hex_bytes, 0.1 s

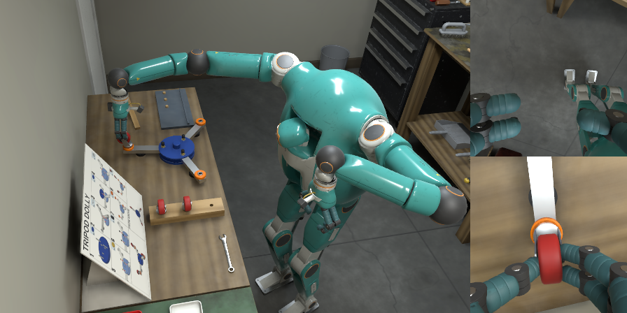R -368 1089 1352, -2 100 -5, 3 -5 -100, 13, tips 0 -13 143, 12 17 147, -12 17 146. L 277 981 857, 1 100 1, -54 0 84, 46, tips 0 32 129, 12 -31 130, -12 -31 130. Base. Camera 1187, 3 66 75, 100 -5 0

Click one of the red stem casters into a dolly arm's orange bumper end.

8018027CC800800800FFD80079B82680086781A80085C81A800800800800800800A30800800800800800800800800800800800800
